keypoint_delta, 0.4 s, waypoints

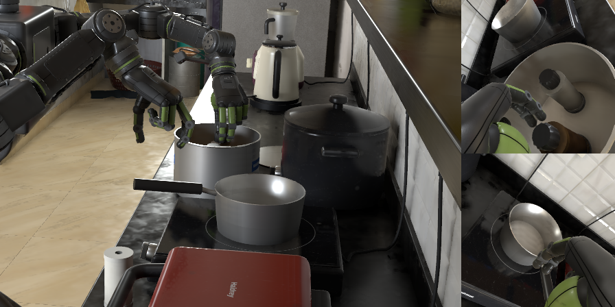R -112 408 1373, 0 100 0, 98 0 -19, 63, tips 15 8 124, 23 86 126, 6 86 125, -10 40 66, -21 39 59. L 2 506 1764, 1 100 1, -28 0 96, 41, tips 15 -19 124, 24 -75 125, 6 -75 125, -9 -40 66, -21 -39 60. Base. Camera 635, 1 30 95, 100 -4 0

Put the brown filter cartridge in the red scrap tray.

R500500500496501500504501498t500500500i500500500m500500500r500500501l501500500 L500502499553498498449500504t500501500i499499500m500499500r500500500l501500499 B500500500
